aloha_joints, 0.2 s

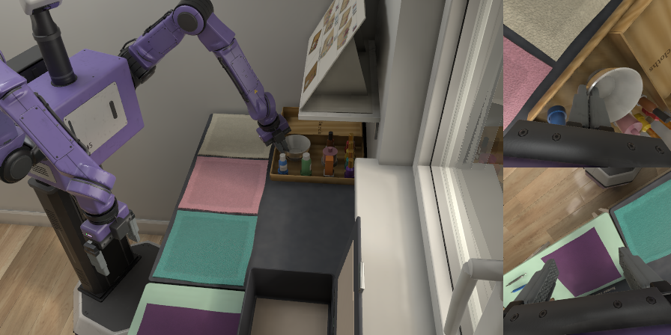R joints 170 0 -7 119 18 -59 8, 427 -285 999, 0 0 -100, 0 100 0, 94. L joints 135 6 -12 110 -37 -15 -6, 490 398 813, 19 27 -94, 55 76 33, 6. Torso joints 702. Base. Camera 1075 -710 1829, -41 63 -66, 87 49 -7
[2.359, 0.105, -0.213, 1.927, -0.646, -0.264, -0.098, 0.07, 2.959, -0.007, -0.118, 2.077, 0.314, -1.034, 0.139, 1.00, 0.702, 0.000, 0.000, 0.000]

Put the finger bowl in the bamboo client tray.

[2.358, 0.107, -0.214, 1.929, -0.647, -0.263, -0.099, 0.05, 2.959, -0.008, -0.117, 2.077, 0.314, -1.034, 0.140, 1.00, 0.702, 0.000, 0.000, 0.001]
